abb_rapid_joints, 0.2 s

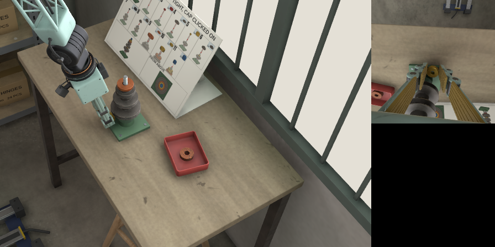R joints 19 45 115 31 7 -44, 774 -234 45, 25 -2 -97, 9 100 0, 35. Torso joints 161. Camera 309 -1225 1379, 39 49 -78, 84 -54 7
MoveAbsJ [19.0,44.9,114.8,30.7,7.0,-44.1], vmax, fine, tool0;
g_MoveTo 35.2;
Set_torso [161.2];

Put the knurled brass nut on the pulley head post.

MoveAbsJ [17.4,43.8,116.1,29.4,6.5,-41.2], vmax, fine, tool0;
g_MoveTo 25.9;
